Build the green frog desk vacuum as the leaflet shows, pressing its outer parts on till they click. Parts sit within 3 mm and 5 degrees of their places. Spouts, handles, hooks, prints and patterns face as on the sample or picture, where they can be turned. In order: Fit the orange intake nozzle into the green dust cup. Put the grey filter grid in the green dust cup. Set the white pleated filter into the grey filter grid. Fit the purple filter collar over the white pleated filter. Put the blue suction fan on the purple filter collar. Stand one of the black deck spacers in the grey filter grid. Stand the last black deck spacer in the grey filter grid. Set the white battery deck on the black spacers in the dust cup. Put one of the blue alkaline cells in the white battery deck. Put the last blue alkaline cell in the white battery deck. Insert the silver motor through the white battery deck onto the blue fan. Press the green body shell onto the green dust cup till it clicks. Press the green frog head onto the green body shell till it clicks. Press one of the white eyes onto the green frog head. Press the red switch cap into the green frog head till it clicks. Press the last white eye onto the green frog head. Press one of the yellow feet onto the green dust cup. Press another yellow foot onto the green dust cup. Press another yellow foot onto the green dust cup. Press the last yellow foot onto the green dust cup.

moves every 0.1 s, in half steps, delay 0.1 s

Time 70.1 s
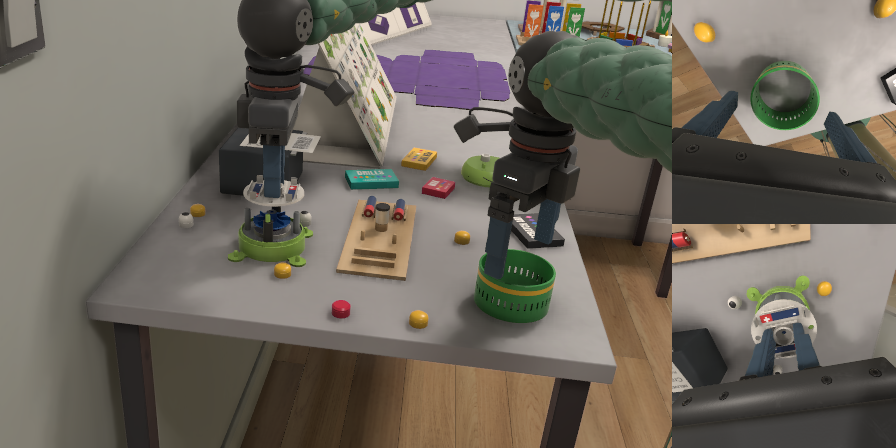C526 R484597469500600500492500400024e558533573 L559601439500600500567500574108e594527320

hold
hold
hold
hold
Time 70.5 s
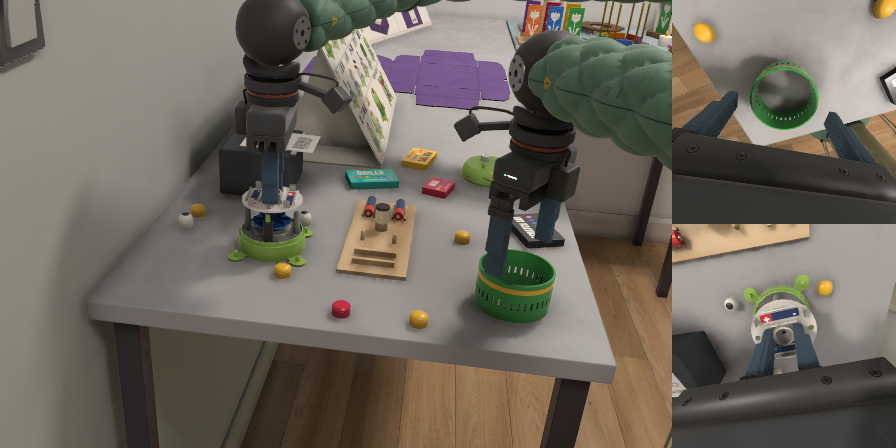C526 R484598469500600500491500400024e558534573 L559601439500600500567500574108e594527320

hold
R504496507 L502498506
hold
R502498506 L501496504
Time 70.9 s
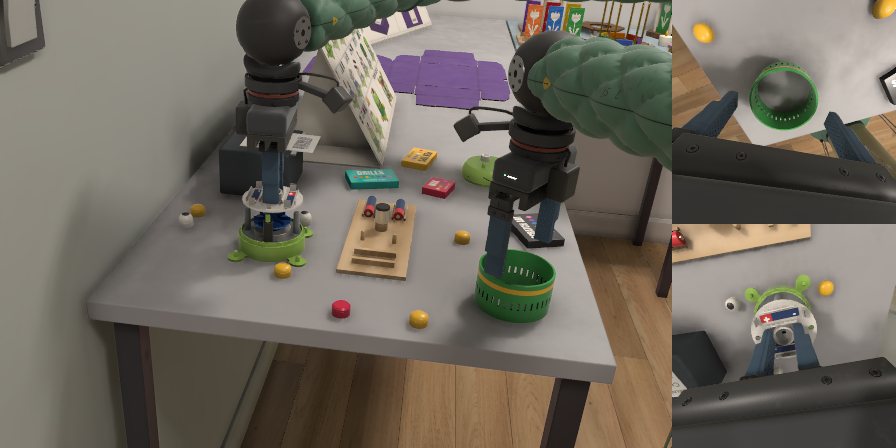C526 R484598470500600500491500400024e558534573 L559601440500600500567500574108e594527320

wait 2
R501496502 L503498503
R501498502
R500500503
R500504503
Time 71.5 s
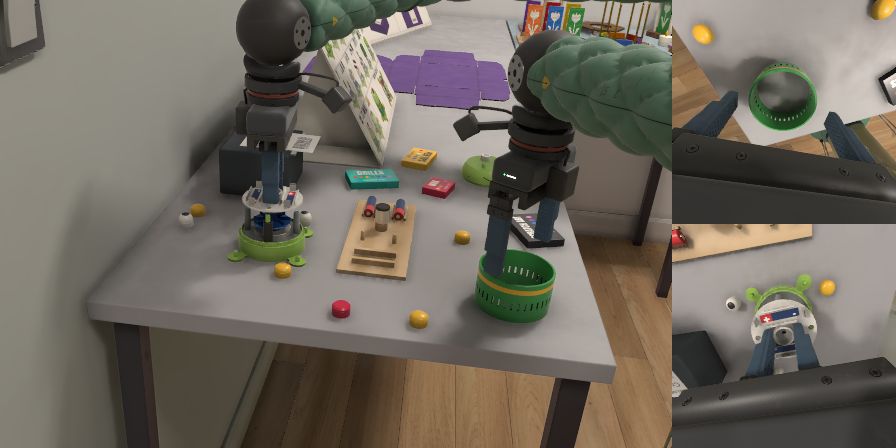C526 R484599470500600500491500400024e558534573 L559601440500600500567500574108e593527320

R501506502
R503508503
R503508503
R501506502
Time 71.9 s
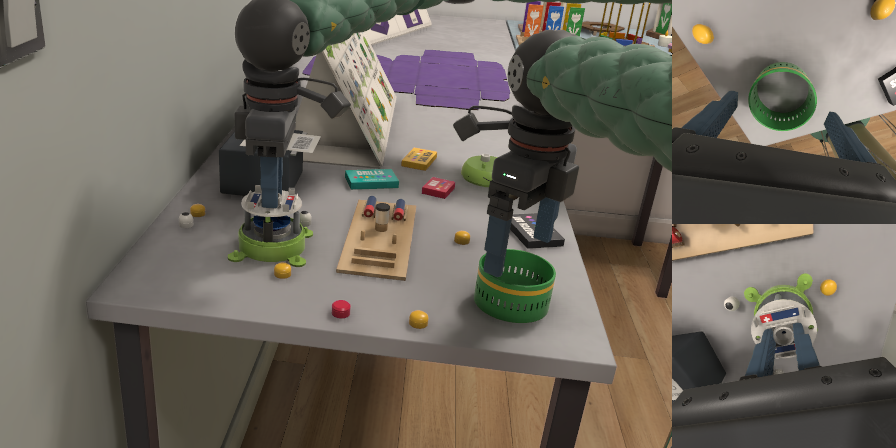C526 R484600470500600500491500400024e558535573 L559601440500600500567500574108e593527320

R503506500
R503504500
hold
R503496503
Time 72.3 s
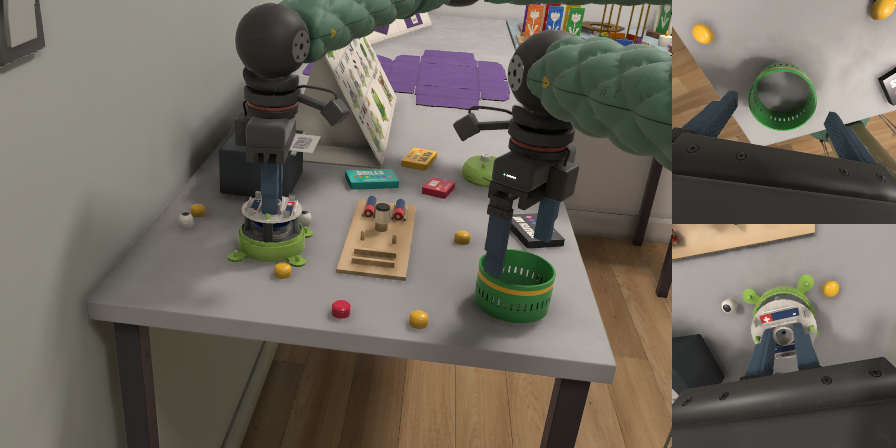C526 R484603470500600500491500400024e558536573 L559601440500600500567500574108e593527320

hold
R501496502500500500510
R501496502500500500505
hold
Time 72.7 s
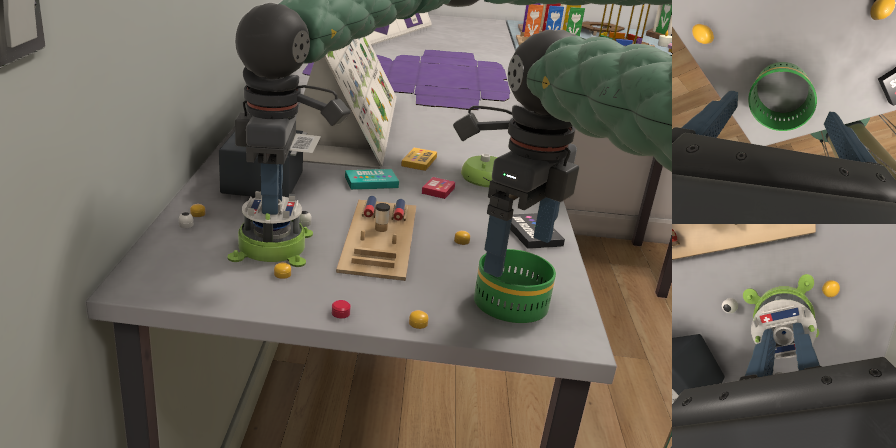C526 R484602470500600500491500400024e558536573 L559601440500600500567500574108e593527320

hold
hold
R505486503
R510470505
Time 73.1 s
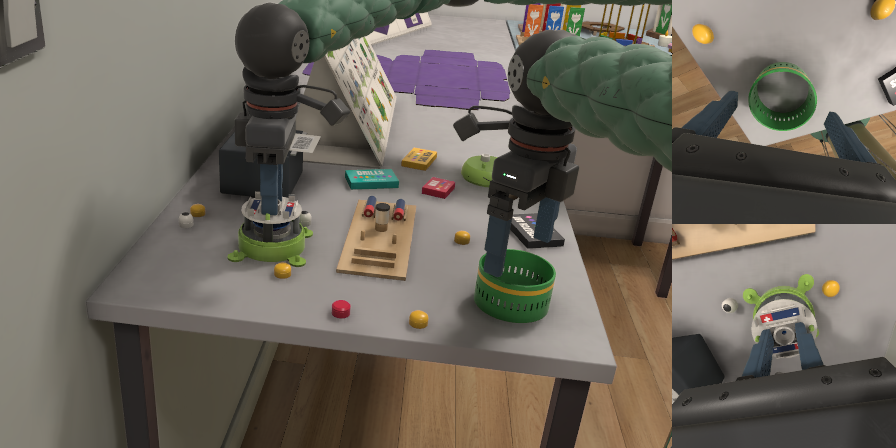C526 R484602470500600500491500400029e558535573 L559601440500600500567500574108e593527320

R530466517498502501500
R557472533500504500531
R576482546500504500500
R587492550500504500500
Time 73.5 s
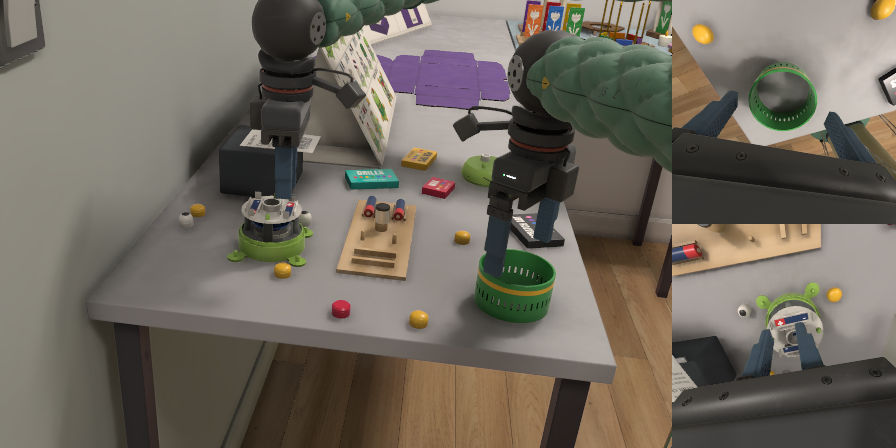C526 R490597474500600500490500401029e560533580 L559601440500600500567500574108e593527321

R592502553500504500500
R595508553
R594512552499504498500
R591514549e533512558
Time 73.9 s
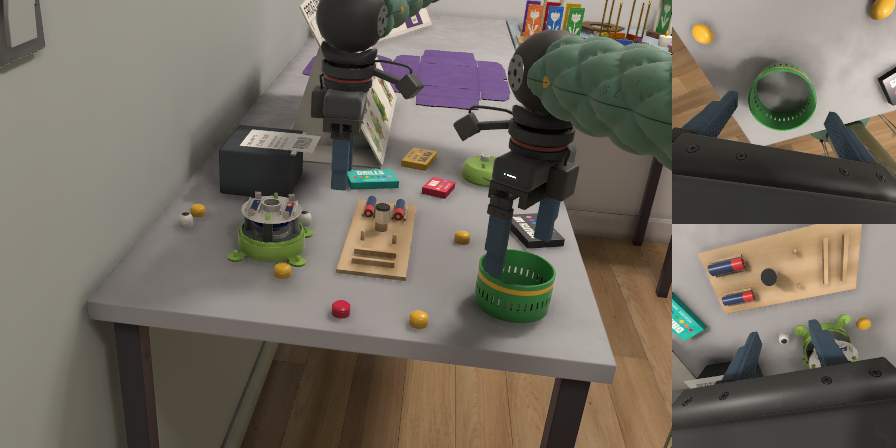C526 R509597485499600500487500401060e568534597 L559601440500600500567500574108e593527320

R583520545502504499500e532510554
R570526540502504499500e528516542
R548530525e517520523
R524530513
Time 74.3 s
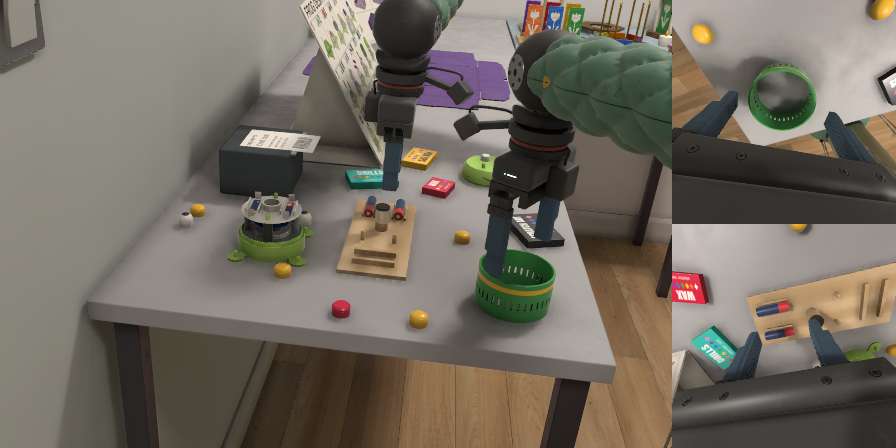C526 R527602494499600500484500401060e576535610 L559601440500600500567500574108e593527320

R508518504
hold
R503498500
hold
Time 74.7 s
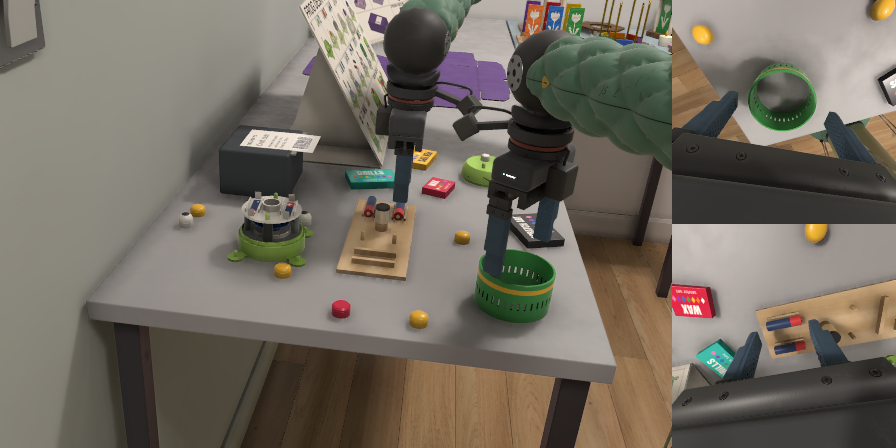C526 R529606496500600500484500401060e577537612 L559601440500600500567500574108e593527320

hold
hold
R502498499
R500498497
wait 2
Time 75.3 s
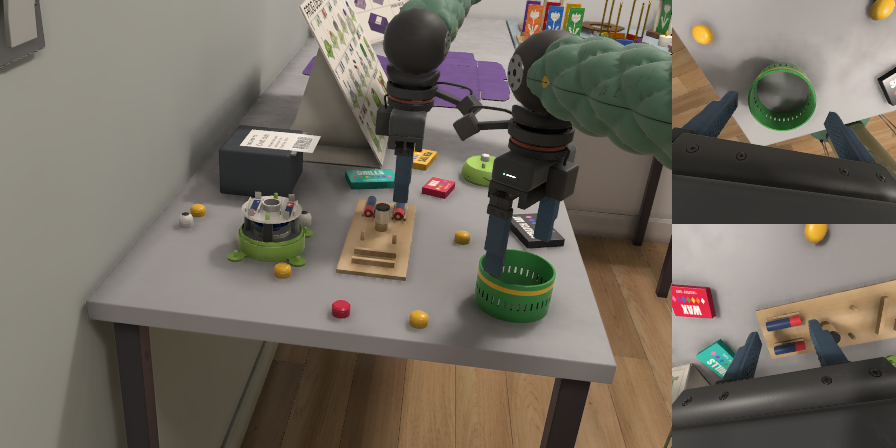C526 R529606496500600500484500401060e577538612 L559601440500600500567500574108e593527320

R501512502
R501524502
R501528502500502500500
R500522503
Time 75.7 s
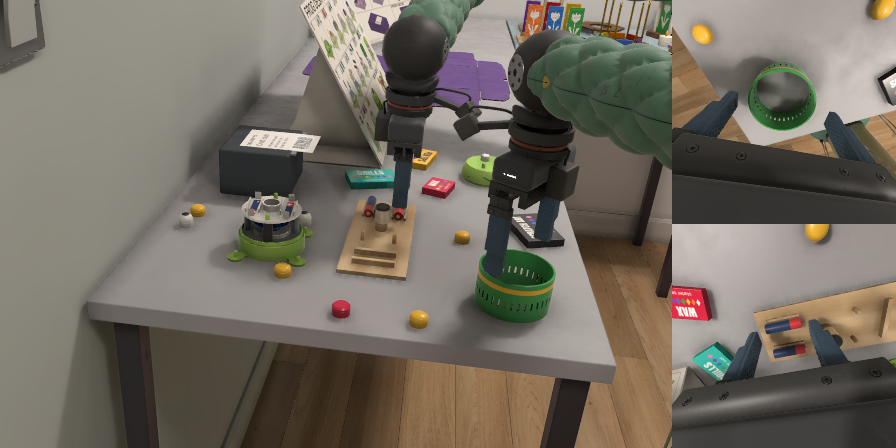C526 R529609496500600500484500401060e577539612 L559601440500600500567500574108e593527320

R501512502
hold
hold
R503498500500500500460
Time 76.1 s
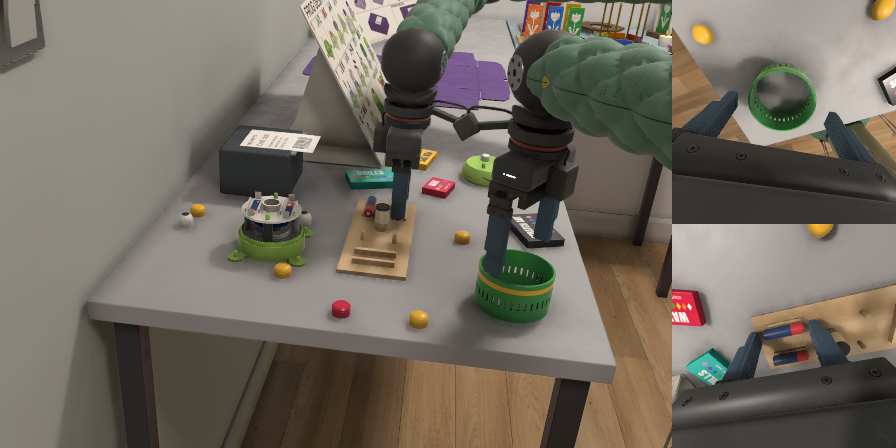C526 R529613496500600500483500401060e577541612 L559601440500600500567500574108e593527320

R500498500500500500460
R500500500500500500460
R503498500500500500460
R503498500500500500490
R503498500500500500490
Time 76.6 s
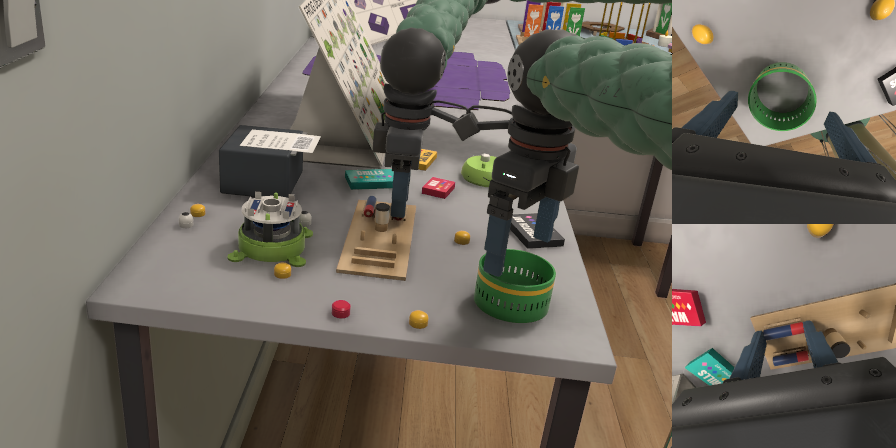C526 R529613496500600500483500401048e577541612 L559601440500600500567500574108e593527320

R503498500498500501490
hold
hold
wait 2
R500480500
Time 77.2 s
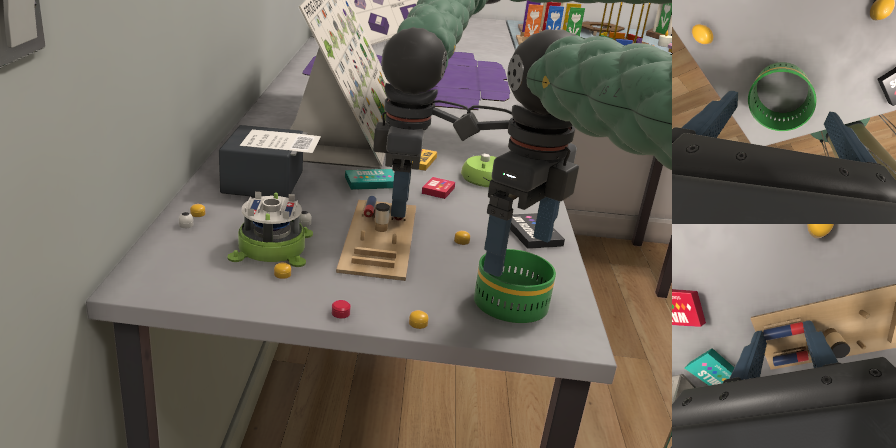C526 R529613496499600500483500401048e577541612 L559601440500600500567500574108e593527320

R495462497
R477444488500498500500
R455438478502496499500
R436442468e465474449
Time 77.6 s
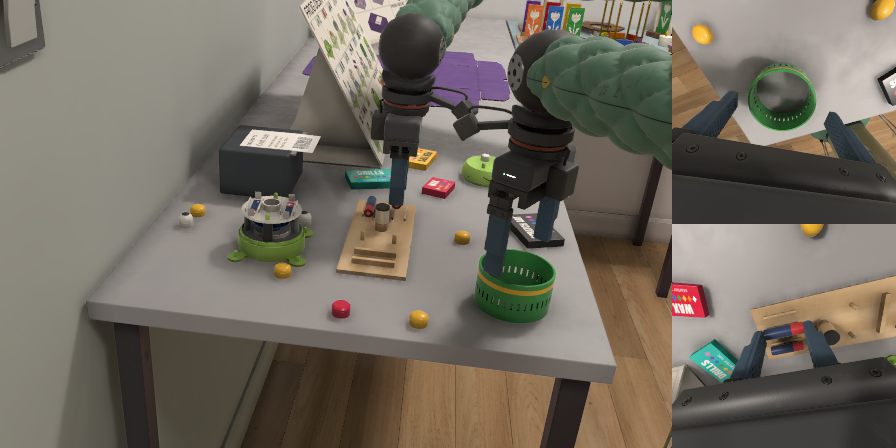C526 R527606495500600500484500401048e576538611 L559601440500600500567500574108e593527320

R424454460500496500500e459480433
R417464458e459488427
R414470457500496503500
R414478457
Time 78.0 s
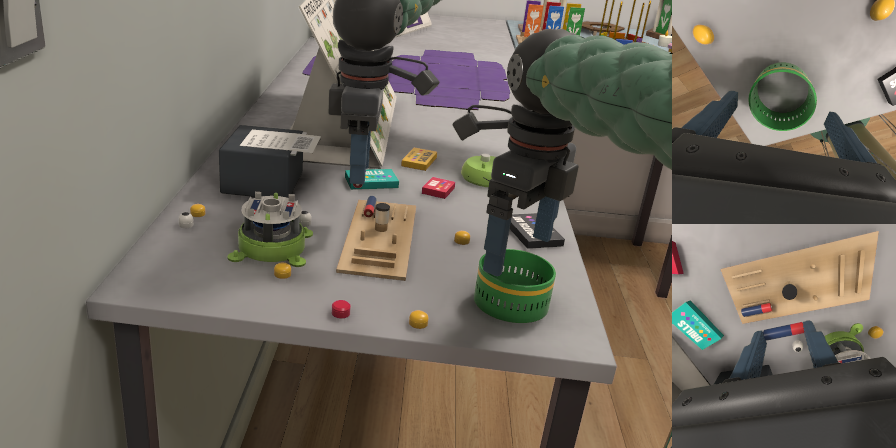C526 R510596487501600500487500401048e569533599 L559600440500600500567500574108e593527321

R414480457498498501500
R414482457498496501500
R415486459
R428498464501498502500
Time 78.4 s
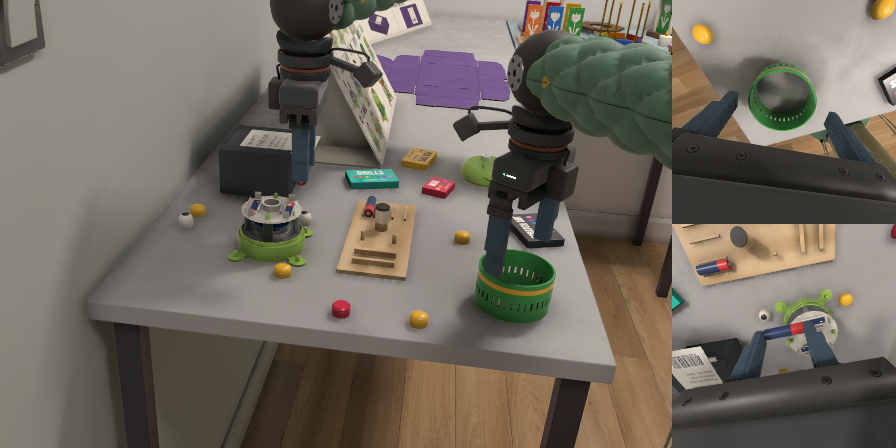C526 R491592477501600499489500401048e561531583 L559601440500600500567500574108e593527321

R446508473501498502500
R467518486500498503500
R487520498
R498514501
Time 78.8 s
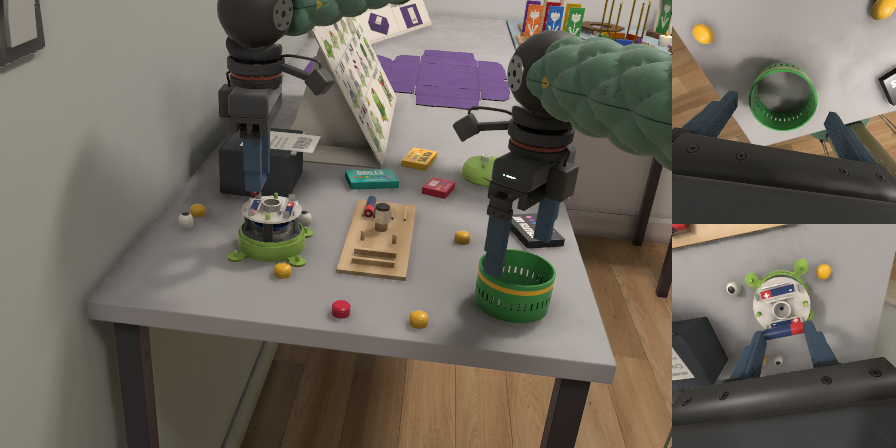C526 R478594471500600500491500400048e557532571 L559601440500600500567500574108e593527321

hold
hold
hold
R501500502500502500500
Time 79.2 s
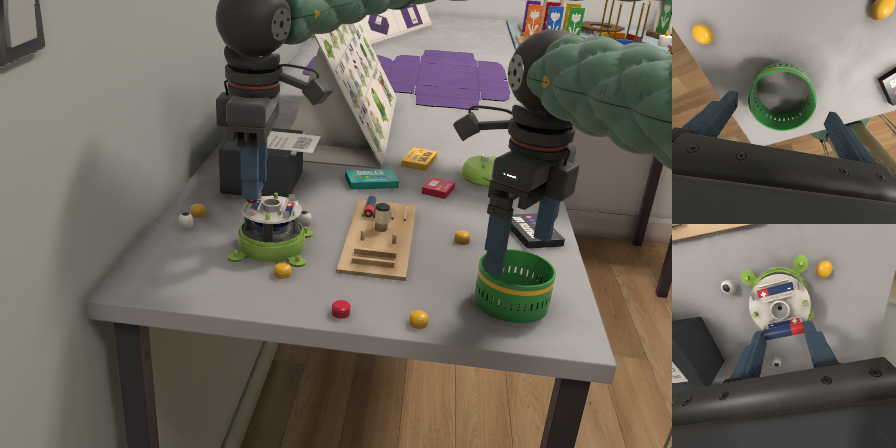C526 R478596471500600500491500400048e557533570 L559601440500600500567500574108e593527321

R503504503
R503506503500502500500
R503508503
R501508502
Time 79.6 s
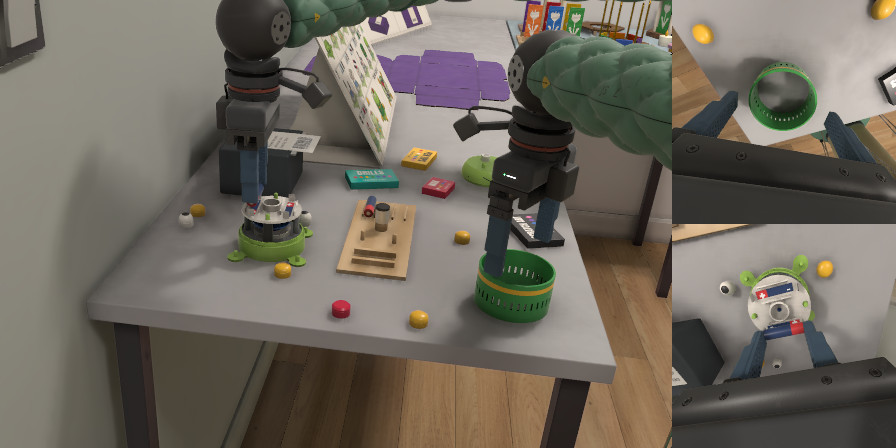C526 R478598471500600500490500401048e557534570 L559601440500600500567500574108e593527321

R501508502
R501508502
R501512502
R503516503
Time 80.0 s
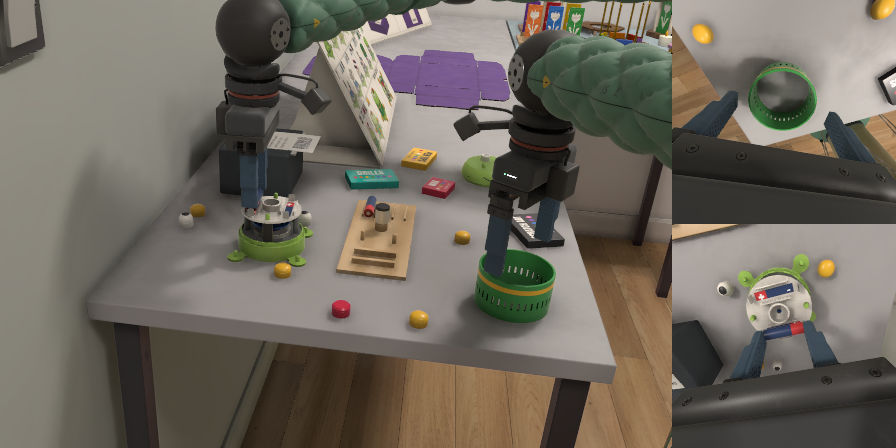C526 R478599471500600500489500401048e557535570 L559601440500600500567500574108e593527321

R503518503
R501512502
hold
hold
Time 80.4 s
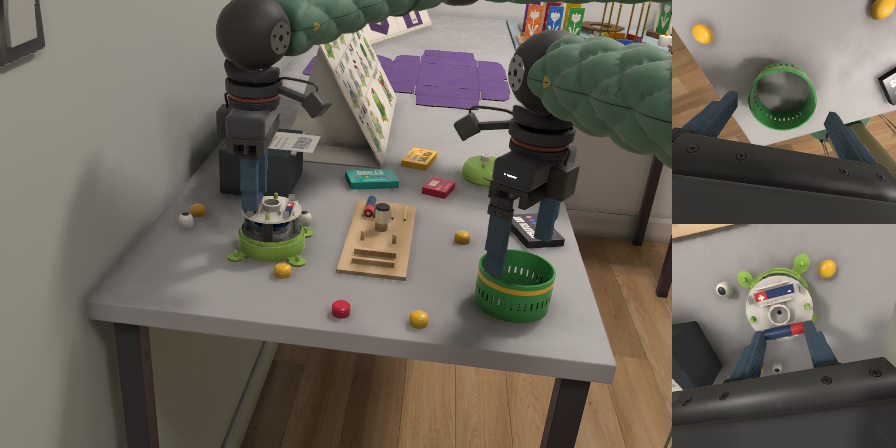C526 R478600471500600500490500401048e557535569 L559601440500600500567500574108e593527321

R501506502
R501500502500500500512
hold
hold
hold
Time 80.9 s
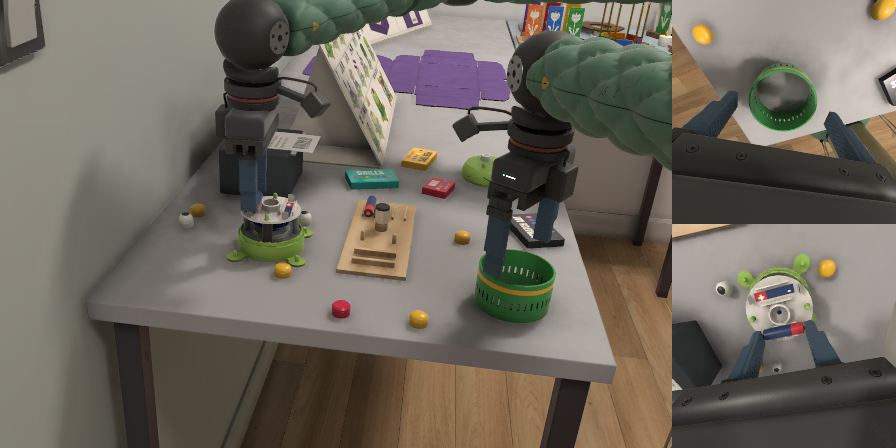C526 R478600471500600500490500401059e557535569 L559601440500600500567500574108e593527321

R505496503
R507484505
R513470510500502500500
R533466524
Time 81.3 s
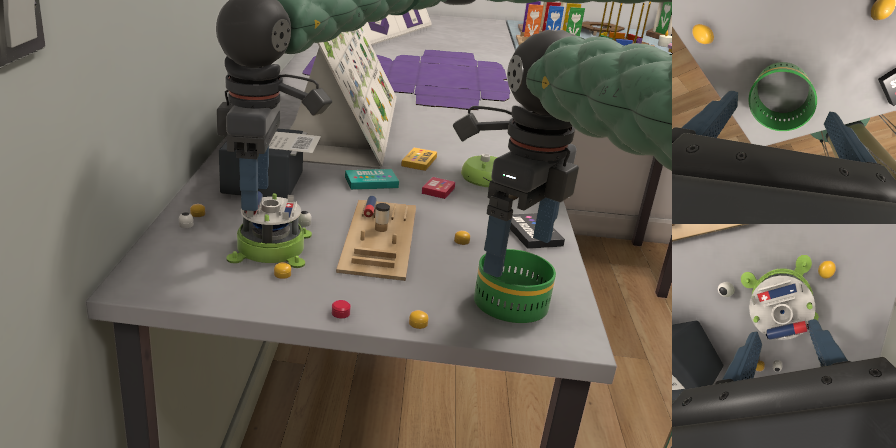C526 R478599471500600500489500401060e557535570 L559601440500600500567500574108e593527321

R556476539500502500500
R574490550
R582500554499502498500
R585510557499504498500
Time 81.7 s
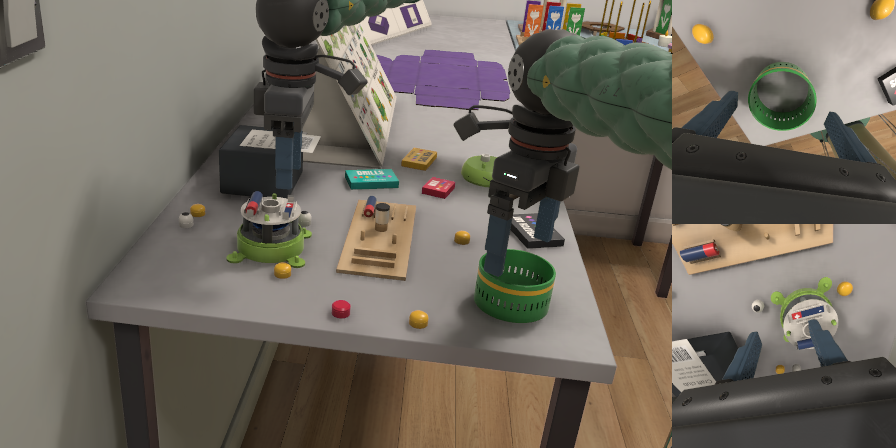C526 R493595481500600500488500401060e563533587 L559601440500600500567500574108e593527321

R585514557
R581518555500502500500
R579520553500504500500
R570526546e529514546
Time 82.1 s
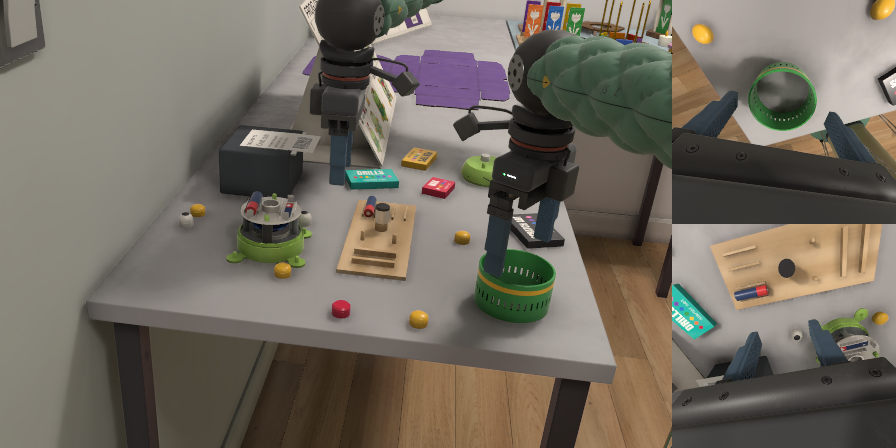C526 R508598491499600500485499401060e569535600 L559601440500600500567500574108e593527320

R554530536500502497500
R534530521
R516526510
R504514502
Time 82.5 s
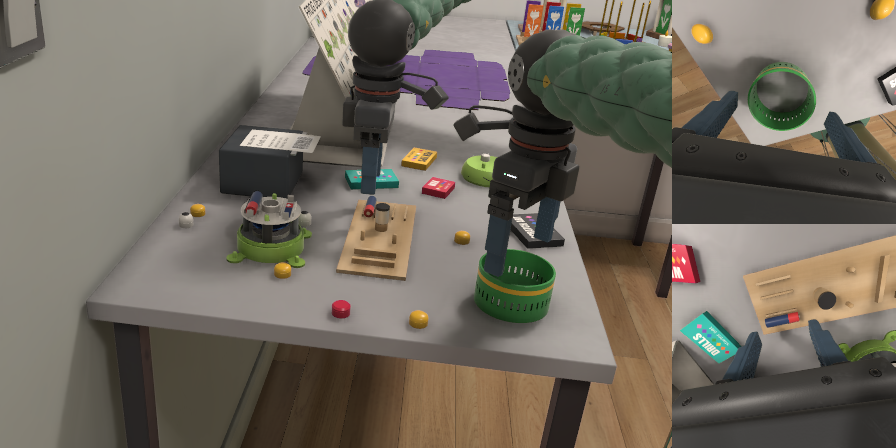C526 R518605497500600500484500401060e575537610 L559601440500600500567500574108e593527320

hold
hold
hold
R503510500e496524493 Le494514502
R503524500e496528493
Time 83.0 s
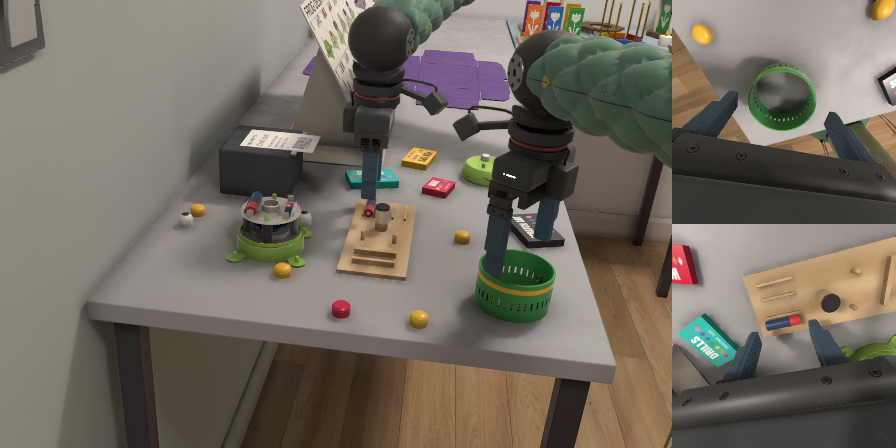C526 R518606498500600500484500401060e576538610 L559601440500600500567500574108e593526321

R503530500500502500500
R503520500
R504514502
hold
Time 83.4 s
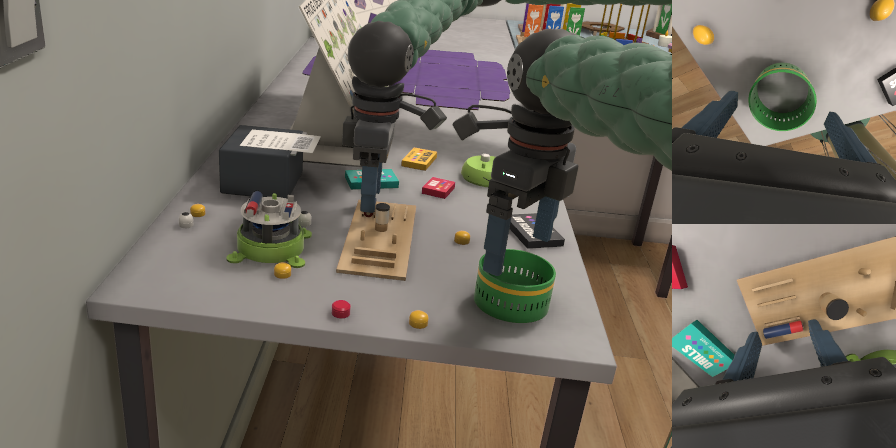C526 R518612498500600500483500401060e576542610 L559601440500600500567500574108e593528320

hold
R502496499500500500460
R502498499500500500460
R502498499500500500460
R501498502500500500460
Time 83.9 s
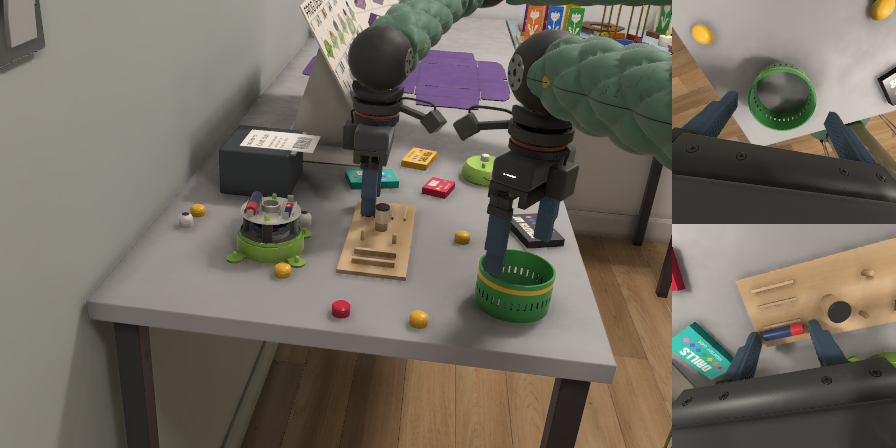C526 R518613498500600500483500401051e576542610 L559601440500600500567500574108e593528320

R501498502500500500490
R503498500501500502490
R503498500501500502490
hold
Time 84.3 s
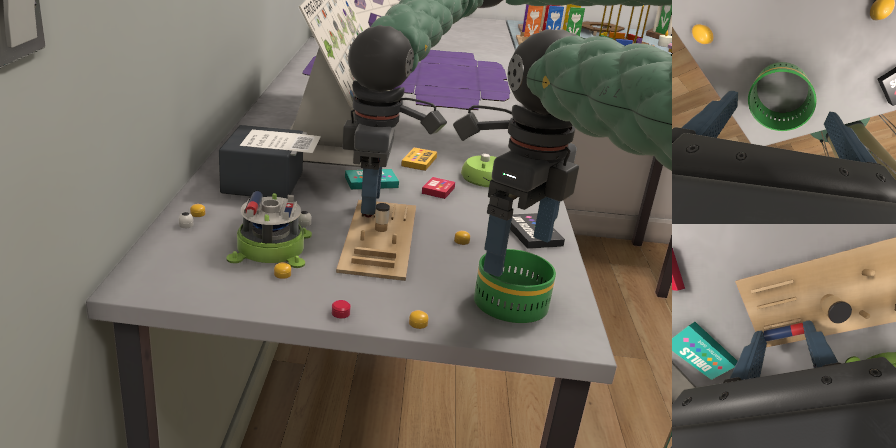C526 R518613498500600500483500401048e576542609 L559601440500600500567500574108e593528320

hold
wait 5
R501488502500496500500
R501478502500490500500
R499474498500478500500
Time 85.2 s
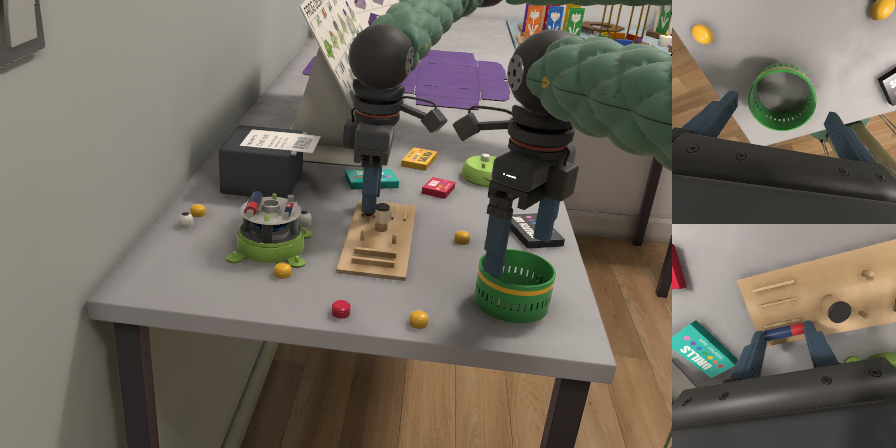C526 R518612498500600500485500401048e576542610 L559601440500600500567500574108e593528320

R498478494500468500500
R496482493500464500500
R494482492500464500500
R492482491500462500500
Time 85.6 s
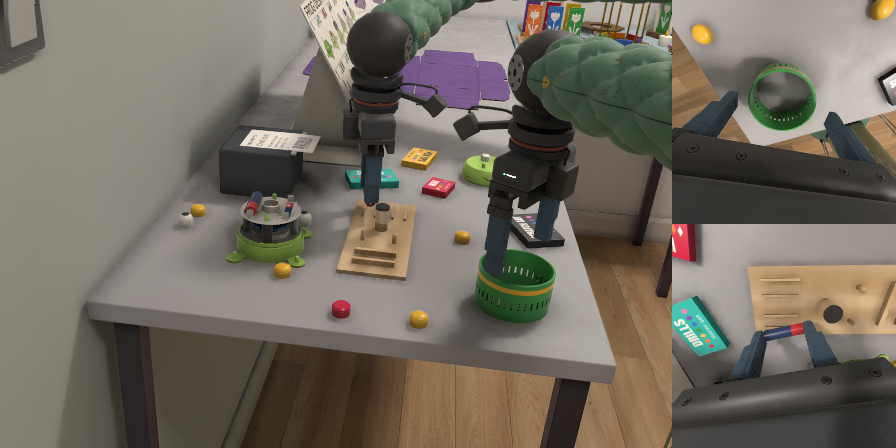C526 R517608497500600500509500400048e575540609 L559601440500600500567500574108e593528320

R492484491498462501500
R492484491498464501500
R489484491500464500500e486494478
R489486491500464500500e485492476
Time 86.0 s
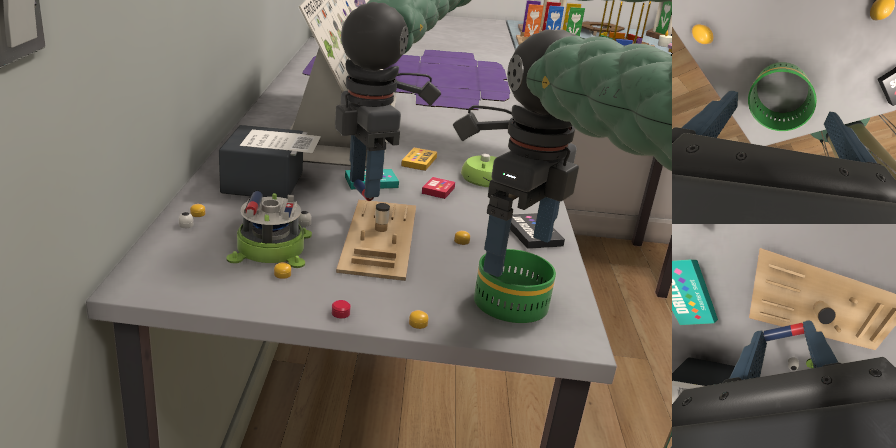C526 R515604494500600500540500408048e573537606 L559601440500600500567500574108e593527320

R490488488500462500500
R492490488500464500500
R491486489500464500500
R489486491500462500500
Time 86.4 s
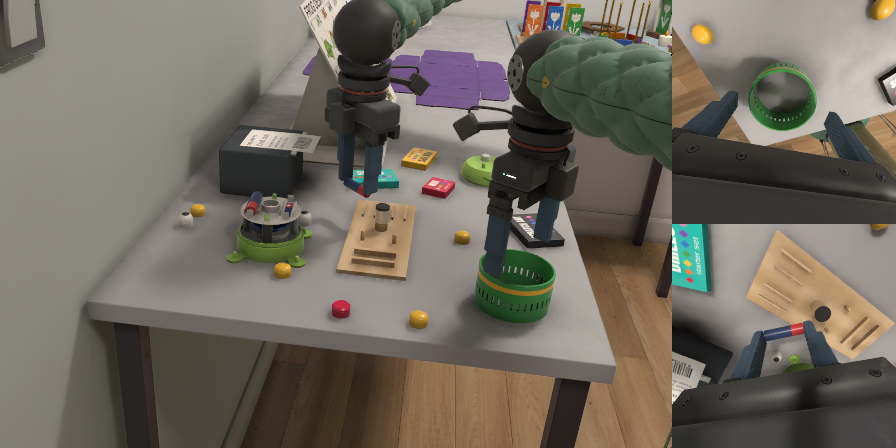C526 R512602492500600500564500423048e571536603 L559601440500600500567500574108e593527320

R488486489498464501500
R490488488498464501500
R490490488500462500500
R488490489501462502500
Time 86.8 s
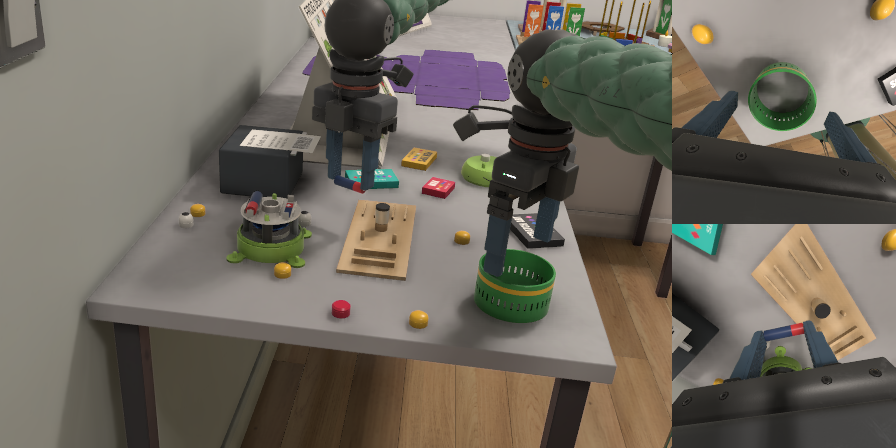C526 R510600489500600499581500441048e570535601 L559601440500600500567500574108e593527320

R488488489501462502500
R491488489500464500500
R491490489500464500500
R490490488500464500500
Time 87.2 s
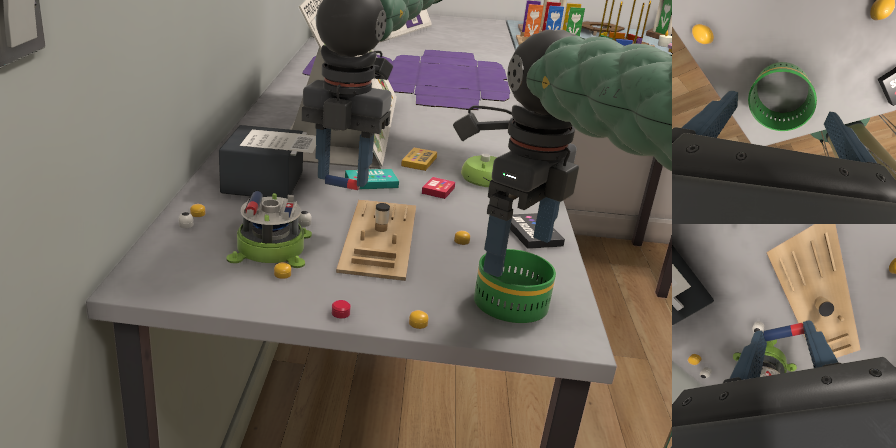C526 R507599487500600500594500466048e568534598 L559601440500600500567500574108e593527320

R490490488500462500500e488494476
R488490489498462501500
R488488489498464501500
R490488488500464500500
